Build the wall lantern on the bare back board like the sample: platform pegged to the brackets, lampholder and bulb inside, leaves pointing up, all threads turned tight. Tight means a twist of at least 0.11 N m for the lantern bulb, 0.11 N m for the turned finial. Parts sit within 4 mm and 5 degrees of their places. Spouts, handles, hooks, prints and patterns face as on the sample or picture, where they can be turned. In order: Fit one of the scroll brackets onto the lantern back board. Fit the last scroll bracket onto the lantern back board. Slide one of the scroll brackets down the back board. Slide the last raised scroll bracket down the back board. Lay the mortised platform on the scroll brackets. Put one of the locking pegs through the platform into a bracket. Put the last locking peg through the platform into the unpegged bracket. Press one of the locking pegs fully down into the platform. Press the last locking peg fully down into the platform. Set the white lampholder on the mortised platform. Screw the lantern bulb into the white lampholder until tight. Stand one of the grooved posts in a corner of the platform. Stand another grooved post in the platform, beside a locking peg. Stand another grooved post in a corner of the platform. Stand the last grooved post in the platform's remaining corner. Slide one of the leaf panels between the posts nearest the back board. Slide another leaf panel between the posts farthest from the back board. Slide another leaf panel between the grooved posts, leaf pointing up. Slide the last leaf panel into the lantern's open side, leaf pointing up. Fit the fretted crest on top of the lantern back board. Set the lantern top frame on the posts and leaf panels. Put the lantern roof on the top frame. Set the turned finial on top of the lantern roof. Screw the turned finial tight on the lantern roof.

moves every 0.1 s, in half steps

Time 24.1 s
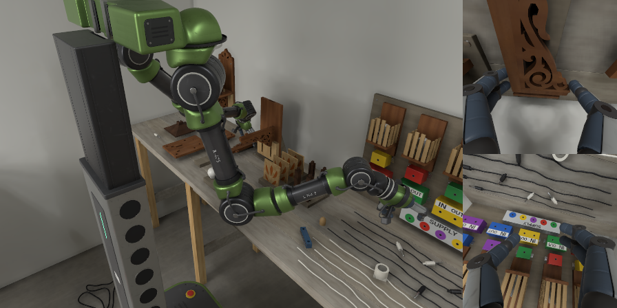C530 R627670449552580532426524563063t500459645i512539646m488539646e504659450 L520720668525595518440500580092t500555645i512446646m488446646e459638585

Lt500494500i500506500m500506500
Lt500494500i500506500m500506500
Lt500498501i500502501m500502501
Lt500486500i500511501m500511501
Lt500472498i500521500m500521500
Lt500463494i500529498m500529498
hold
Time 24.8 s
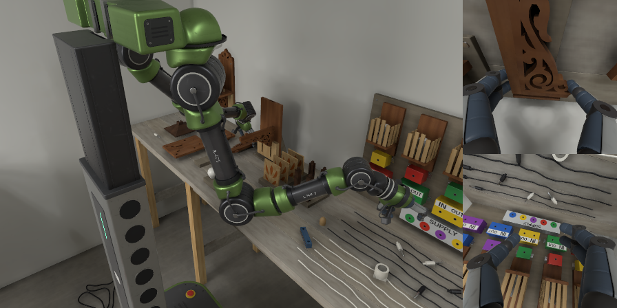C530 R627670449552580532426524563063t500459645i512539646m488539646e504659450 L520721668525595518440500580084t500550645i512449646m488449646e459638585

Lt500464494i500530497m500530497
L499496498i500531497m500531497
L499478498
L497458500
L497440500499500498500
L496432498496500495500
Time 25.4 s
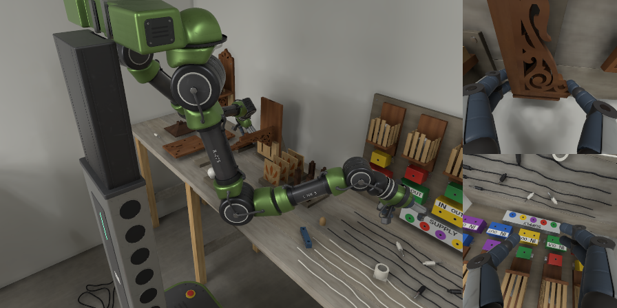C530 R627670449552580532426524563063t500459645i512539646m488539646e504659450 L520715668525595518440501580084t500550645i512449646m488449646e458640584

L489434493483500486500
L483436486469500476500
L470436465452500465500
L460430444441500456500
L459422422433500449500
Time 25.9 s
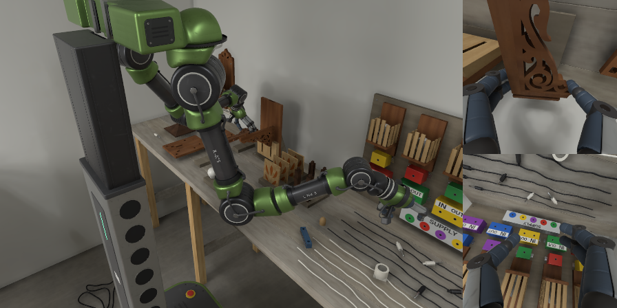C530 R627670449552580532426523563063t500459645i512539646m488539646e504659450 L516703662542590496442531576084t500550645i512449646m488449646e450644583

L462416403430502446500
L477412393428502446500
L493412387426502445500
L515416392426502445500
L533424398426502445500
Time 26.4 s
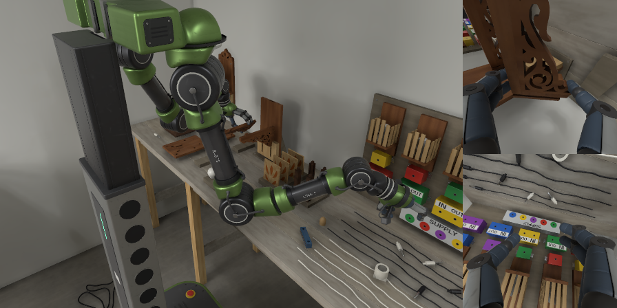C530 R627670449552580532426524563063t500459645i512539646m488539646e504659450 L515686641570559460462578550084t500550645i512449646m488449646e439649581

L552438413426502445500
L562456428428502446500
L562482450431502451500
L552506469438500455500
L535522483453498467500
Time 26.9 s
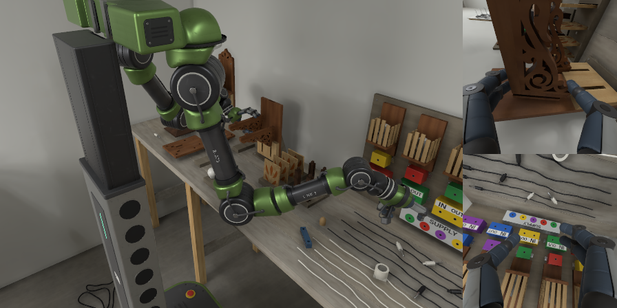C530 R627670449552580532426524563063t500459645i512539646m488539646e504659450 L526680629581512442493599510084t500550645i512449646m488449646e440647584

L518532490468498478500
L506524495
hold
L499504498
hold
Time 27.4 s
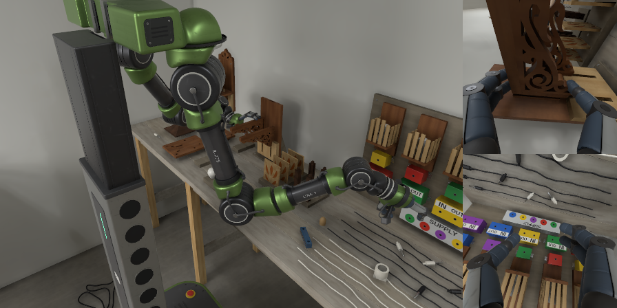C530 R627670449552580532426524563063t500459645i512539646m488539646e504659450 L527683629582500442500600499084t500550645i512449646m488449646e441645587

hold
hold
L501508502
L504518505
L505524503
L501526502
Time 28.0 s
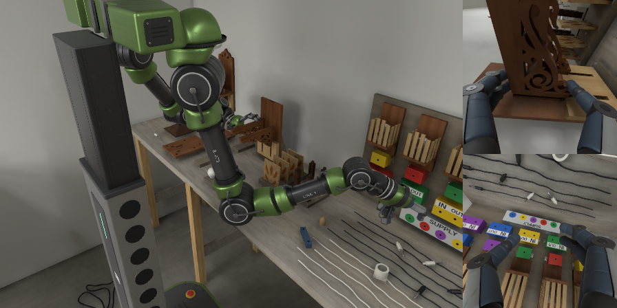C530 R627670449552580532426524563063t500459645i512539646m488539646e504659450 L528686629582500442500600499084t500550645i512449646m488449646e442644589

L500524500
L499526498
L499526498
L499532498
L499534498
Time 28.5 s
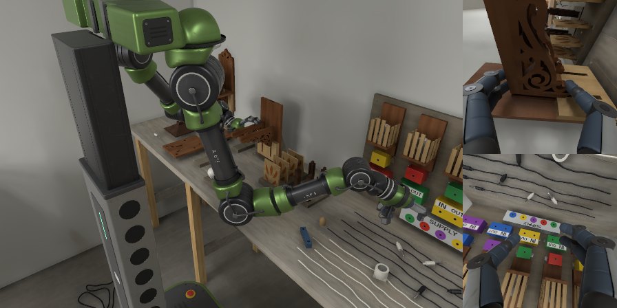C530 R627670449552579532426523563063t500459645i512539646m488539646e504659450 L528690629582499442501600500084t500547645i512446646m488446646e443642591

L500536500t500468495i500534496m500534496
Lt500471495i500537496m500537496
Lt500470495i500535498m500536498
hold
L498518501
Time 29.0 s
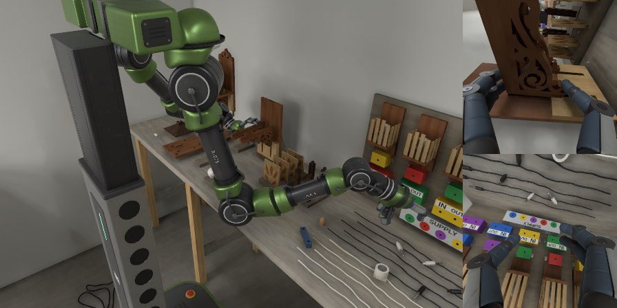C530 R627670449552579532426523563063t500459645i512539646m488539646e504659450 L528692629582499442502600500084t500542645i512441645m488440645e445640593

hold
hold
L497498500t500480497i500529500m500530500
L496486501t500493499i500510501m500510501
L496484501t500501500i500499500m500499500
L497484500498500501500t500501500i500497500m500497500
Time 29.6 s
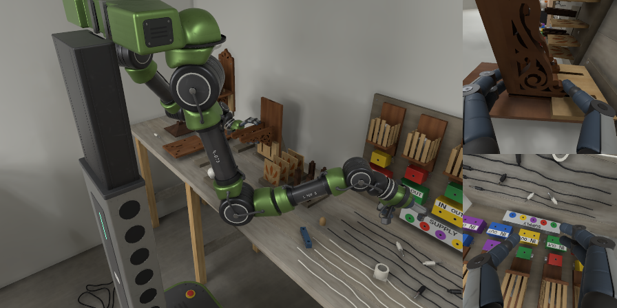C530 R627670449552580532426523563063t500459645i512539646m488539646e504659450 L528692629582499442500600500086t500543645i512441646m488440646e444642592

L496488498t500501500i500495500m500495500
Lt500502500i500495500m500495500
Lt500517500i500491500m500491500
Lt500519500i500496501m500496501
Li500500501m500500501
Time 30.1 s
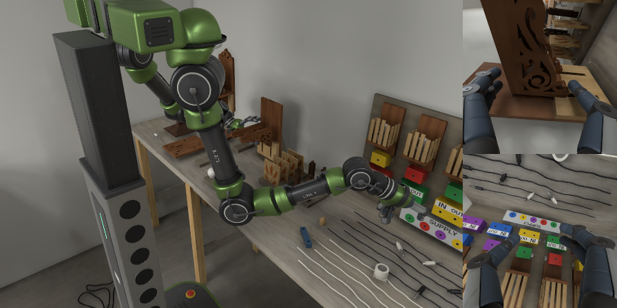C530 R627670449552580532426524563063t500459645i512539646m488539646e504659450 L528690629582499442500600499106t500555645i512432646m488432646e443642591

Lt500504500i500506501m500506501
Lt500498500i500507500m500507500
hold
L496498501t500505500i500496500m500496500
L484498511t500510501i500488500m500490500
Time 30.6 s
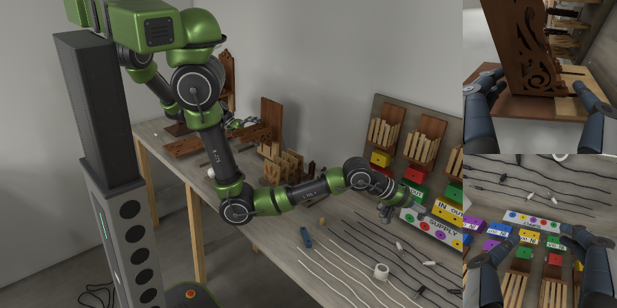C530 R627670449552580532426524563063t500459645i512539646m488539646e504659450 L528690629582499442500600499107t500563645i512439646m488438646e443642591

L468496524m500490500
L458490534t500507500m500493500
L456478535
L464448528
L474414519
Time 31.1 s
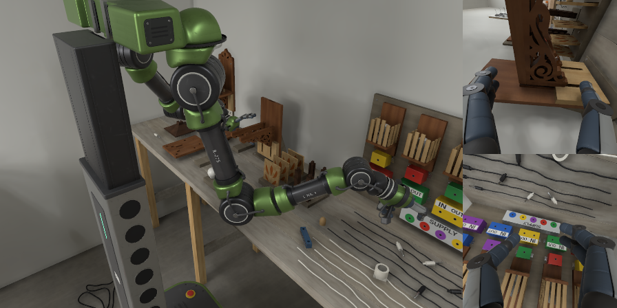C530 R627670449552580532426524563063t500459645i512539646m488539646e504659450 L522688635582499443500600499126t500575645i512426646m488426646e441641594

L485382507
L494362500
L502356493
L507362489
L513386484
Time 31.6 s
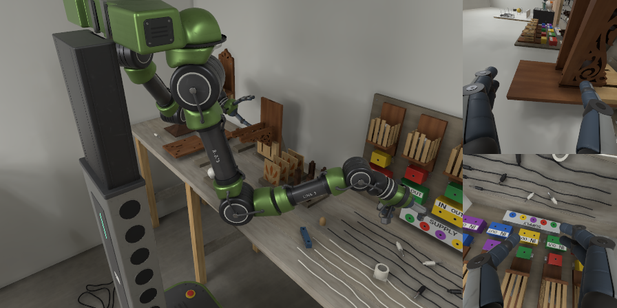C530 R627670449552580532426524563063t500459645i512539646m488539646e504659450 L521664636582500443500600500126t500575645i512426646m488426646e438645589

L516416481
L513448484
hold
hold
hold
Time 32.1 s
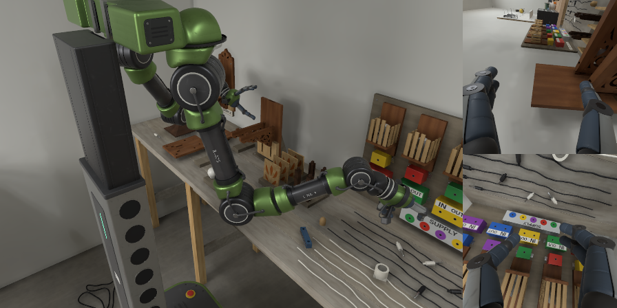C530 R627670449552580532426524563063t500459645i512539646m488539646e504659450 L523653634582500443500600499126t500575645i512426646m488426646e439645589

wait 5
L497498497
hold
hold
L499498498
hold
hold
R499496498 L499494498
R499486498e503486500 L499484498e503484503
R499468498e503470500 L499468498e503468503
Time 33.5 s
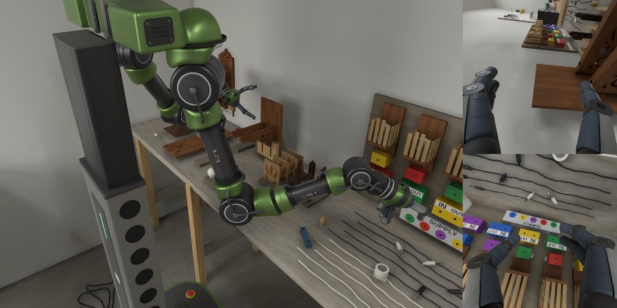C530 R627670449552580532426524563063t500459645i512539646m488539646e504659450 L523652633582499442500600499126t500575645i512426646m488426646e439645589

R499450498e503454500 L499450498e503452503
R499434498e506444500 L497434497e503442503
R497430500e506440500 L496430498e503438503
R497432500e504438499 L496434498e503438503
R497436500e503440500 L497436500e503438503
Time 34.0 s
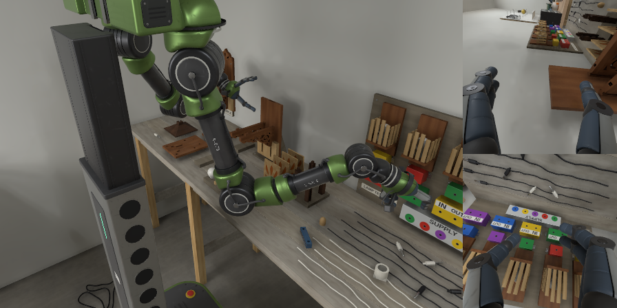C530 R627659449552580532426524563063t500459645i512539646m488539646e504649450 L523641633582499442500600499126t500575645i512426646m488426646e439635589

R499440498e503440500 L499440498e503438503
R499438498e503440500 L499438498e503438503
R499440498e503440500 L499440498e503438503
R499440498e503440500 L499440498e503438503
R499442498e501440502 L499440498e503438503
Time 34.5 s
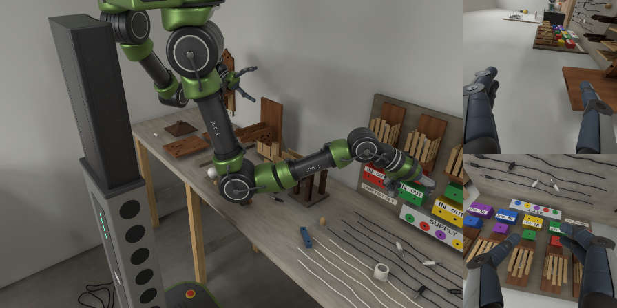C530 R627647449552580532426524563063t500459645i512539646m488539646e504637450 L523630633582499442500600499126t500575645i512426646m488426646e439623589

R499448498e498440501 L499446498e501438502
R497460500e497448500 L499460498e501446502
hold
hold
hold
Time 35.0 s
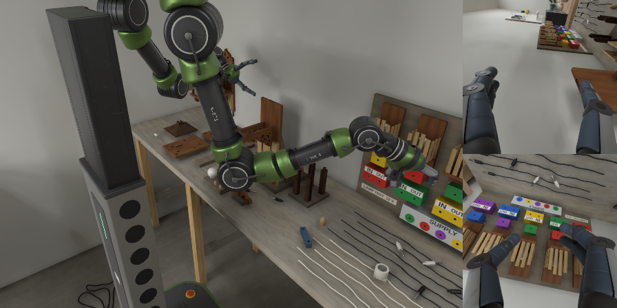C530 R627640449552580532426524563063t500459645i512539646m488539646e504629450 L523623633582499442500600499126t500575645i512426646m488426646e439615589

hold
L501502486511504507500
L508510472523510512500
R497498497 L518528453539516522500
L527546440552522527500
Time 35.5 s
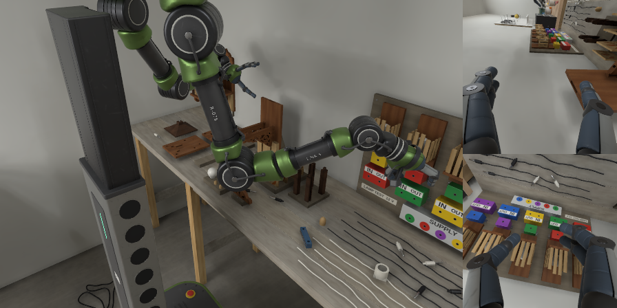C530 R627640449552580532426524563063t500459645i512539646m488539646e504629450 L525626629578512439494599512126t500575645i512426646m488426646e440615587

L541566428561526535500
L550580420568528536500
L560592417569530538500
R499498498 L566598414572530538500
L572598415572530538500
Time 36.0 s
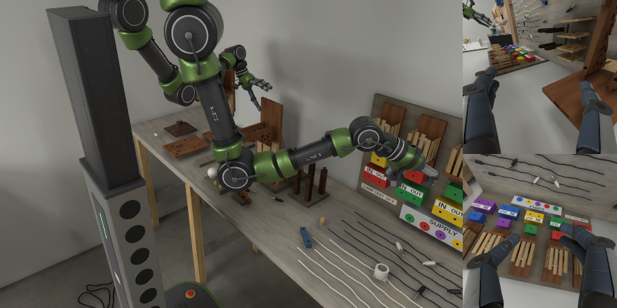C530 R627640449552580531426524563063t500459645i512539646m488539646e504629450 L535643614558556441478581555126t500575645i512426646m488426646e448618577

L573596416572530538500
L568586429568528536500
L557578443561524532500
L538566462546518523500
L520556480530512514500
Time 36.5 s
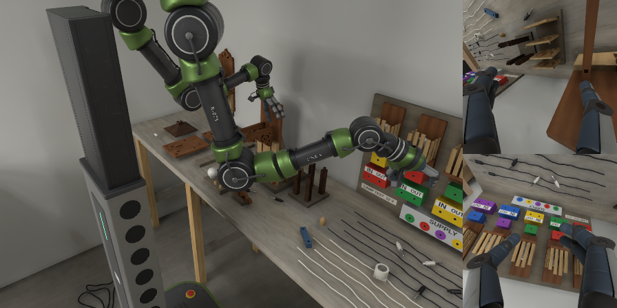C530 R627640449552580532426523563063t500459645i512539646m488539646e504629450 L546660603534586462476547585126t500575645i512426646m488426646e457618566

L506538492
L499522498
hold
L497502500501500502500
hold
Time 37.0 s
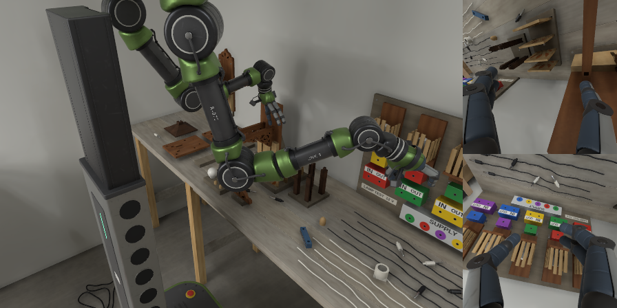C530 R627640449552580532426524563063t500459645i512539646m488539646e504629450 L547664602532588466477542588126t500575645i512426646m488426646e458618564

hold
hold
L497510503
L497524503499500498500
L495540504
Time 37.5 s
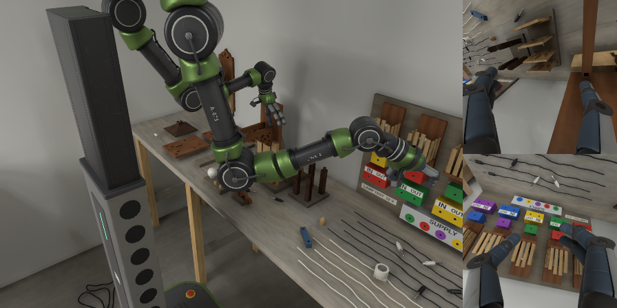C530 R627640449552580532426523563063t500459645i512539646m488539646e504629450 L547665602532589466477542588126t500575645i512426646m488426646e458618564

L496552501
L494562500
L493578495
L496584495t500498501
L496590495t500498501
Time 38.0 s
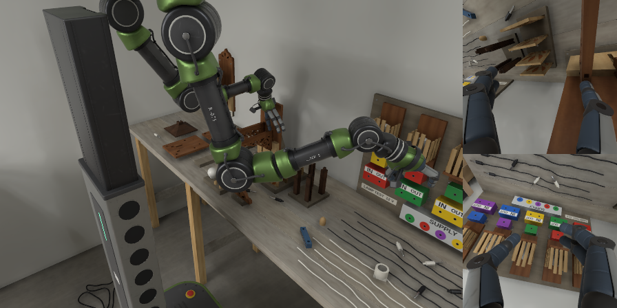C530 R627640448552579532426523563063t500459645i512539646m488539646e504628450 L547672603532590470476538589126t500575645i512426646m488426646e458618564

L495598497
L495594497
L493584498
L492570497
L492552497
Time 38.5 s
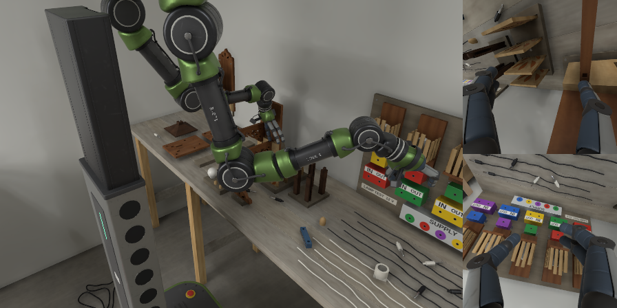C530 R627640449552579532426523563063t500459645i512539646m488539646e504629450 L547686603531590470476538589126t500573646i512426646m488426646e458618564

L493538495t500502499
Lt500503499
Lt500504498
hold
Lt500504498
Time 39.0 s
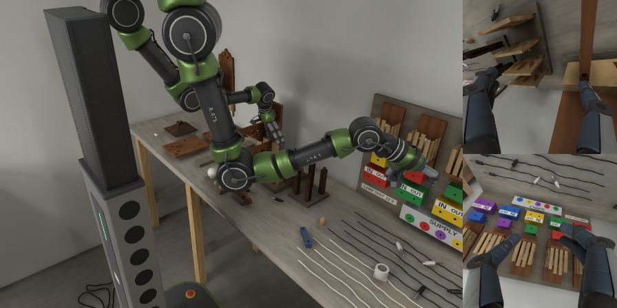C530 R627640448552579532426523563063t500459645i512539646m488539646e504629450 L547687603532591472476537590126t500573646i512426646m488426646e459618563

L492528497t500505498
L495516497
L496502498t500506498
L494484500
L496468501t500505498
L496458501
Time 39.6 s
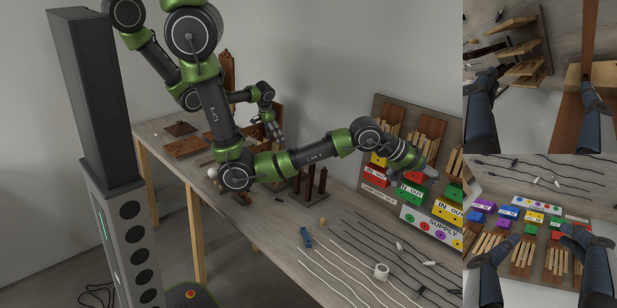C530 R627640449552580532426523563063t500459645i512539646m488539646e504629450 L547686603531590469476539589126t500576645i512426646m488426646e458618564

L497452500t500499500
L495464497t500497501
hold
Lt500498501
hold
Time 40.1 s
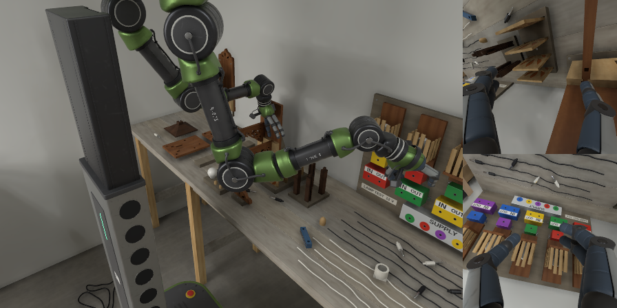C530 R627640449552579532426523563063t500459645i512539646m488539646e504629450 L547680602532588466477542588126t500576645i512426646m488426646e457618564

hold
hold
hold
hold
hold
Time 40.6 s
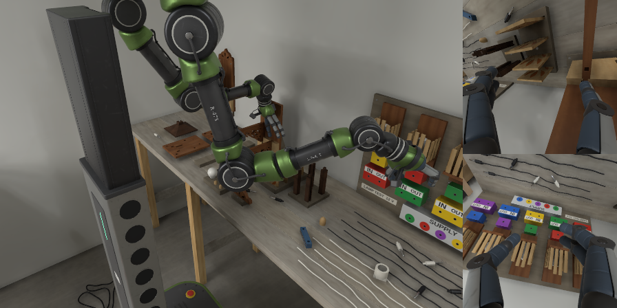C530 R627640449552580532426523563063t500459645i512539646m488539646e504629450 L547680603532588465477543587126t500575645i512426646m488426646e457618564

hold
hold
L478486508
L462472514
L454444521
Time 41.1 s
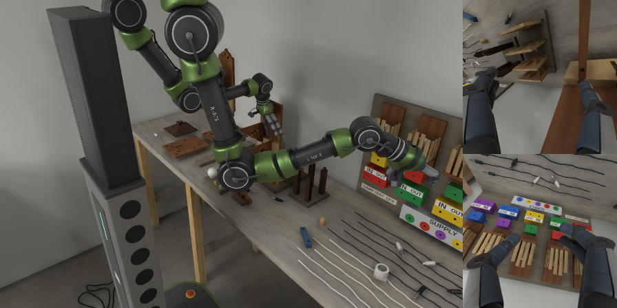C530 R627640449552580532426523563063t500459645i512539646m488539646e504629450 L544677604532588466477543587126t500575645i512426646m488426646e456619564

L460422524
L470408533
L479406547
L482430555
L478458558
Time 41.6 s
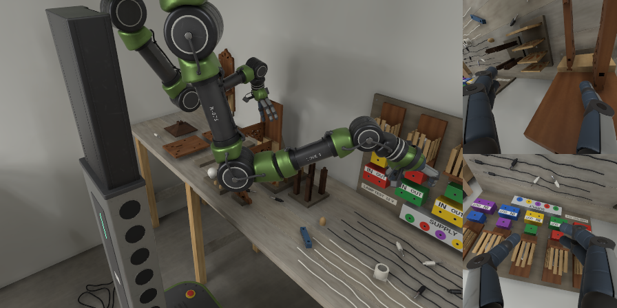C530 R627640449552580532426523563063t500459645i512539646m488539646e504629450 L539662611532588466477543587126t500575645i512426646m488426646e454619566

L478496542
L485516526
L491522511
hold
hold
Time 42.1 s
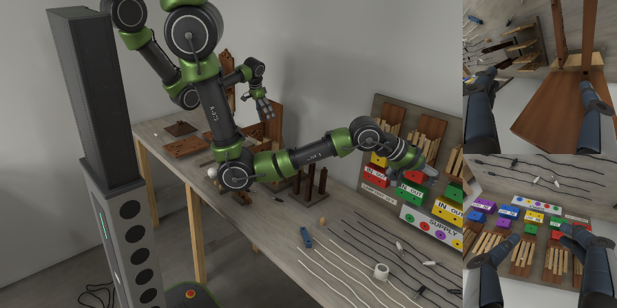C530 R627640449552580532426524563063t500459645i512539646m488539646e504629450 L537664616532588465477543587126t500575645i512426646m488426646e454618569

hold
hold
hold
L497512500
L497526500
L497540497
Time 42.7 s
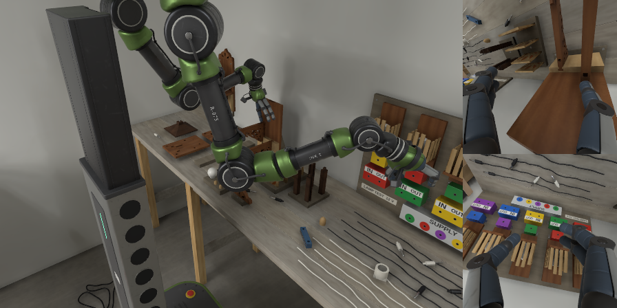C530 R627640449552580532426523563063t500459645i512539646m488539646e504629450 L537666616532588465477543587126t500575645i512426646m488426646e454618569

L497550497
L497558497500498500500
L495574497
L495584497
L495588497t500502500
